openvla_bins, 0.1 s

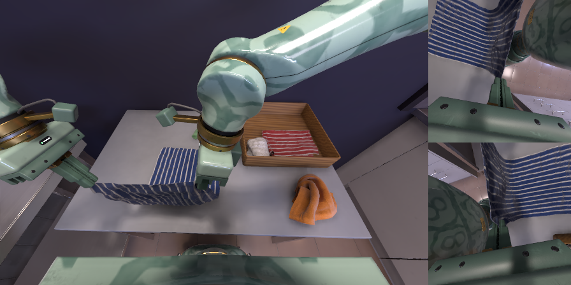R -24 84 304, -23 75 62, -2 -64 77, 2. L -270 81 305, 30 74 60, -1 63 -77, 1. Base. Head 0 52. Camera 1338, 0 -62 -79

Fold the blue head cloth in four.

128 128 128 128 128 128 13 128 128 128 128 128 128 0 128 128 128 128 128
